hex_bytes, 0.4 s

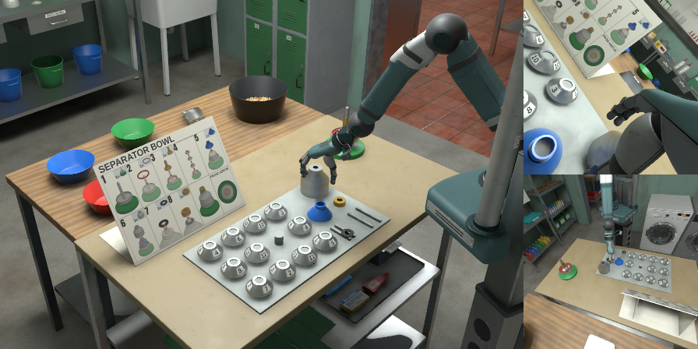R 172 1044 1560, 0 100 2, -88 -1 47, 78, tips 15 0 124, 24 93 125, 7 93 125. Base. Camera 1158, 0 55 83, 100 0 0

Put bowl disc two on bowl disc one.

CA07648887F58085BD2EB800800800800800800800800800800800800
